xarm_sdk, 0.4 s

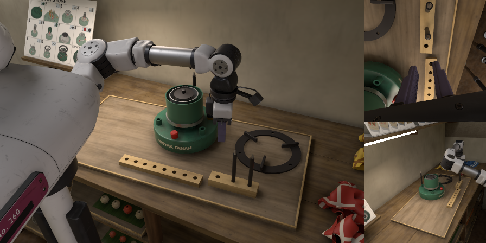R 536 -360 211, 0 1 -100, -100 -9 0, 24. Base. Camera -163 -446 779, 77 22 -60, 23 -97 -5
arm.set_servo_cartesian([536.1, -359.8, 210.6, 180.0, 0.8, -84.7])
arm.set_gripper_position(185)
base.move(0.0, 0.0, 0.0)

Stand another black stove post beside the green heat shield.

arm.set_servo_cartesian([525.6, -399.4, 165.2, 180.0, 0.5, -84.7])
base.move(-0.1, 0.1, 0.0)
